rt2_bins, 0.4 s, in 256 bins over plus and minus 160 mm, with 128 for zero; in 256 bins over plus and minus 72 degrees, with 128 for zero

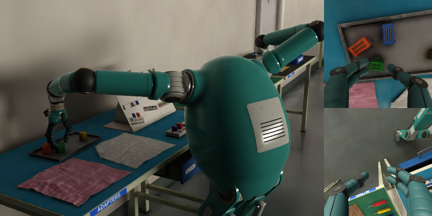R 249 -472 980, -1 0 -100, -2 100 0, 40, tips 0 -29 145, 12 28 146, -12 28 146. L 472 539 854, 0 1 -100, 28 -96 -1, 42, tips 0 30 145, 12 -29 146, -12 -29 147. Base. Camera -1154 1159 1481, 78 -56 -28, -59 -81 -2

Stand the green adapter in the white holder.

0 128 128 128 128 128 128 174 128 128 128 128 128 128 128 128 128 128 128 126 128 128 128 182 128 125 128 128 131 128 128 131 128 128 128 128
